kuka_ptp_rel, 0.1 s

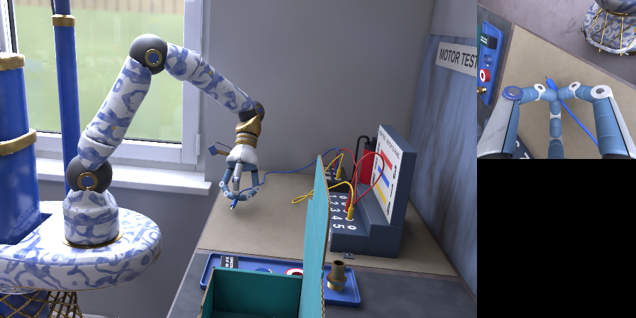R joints -19 21 11 105 -32 80 -42, 432 59 36, -6 -58 -82, 7 81 -58, 2, tips 0 -8 130, 10 4 132, -9 3 132. Torso joints 335. Base. Camera 530 -1001 496, -9 95 -31, 99 11 6

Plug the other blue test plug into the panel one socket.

PTP_REL {A1 0.01, A2 -0.07, A3 -0.01, A4 -0.27, A5 0.03, A6 0.28, A7 -0.20}
GRIP(0.0)
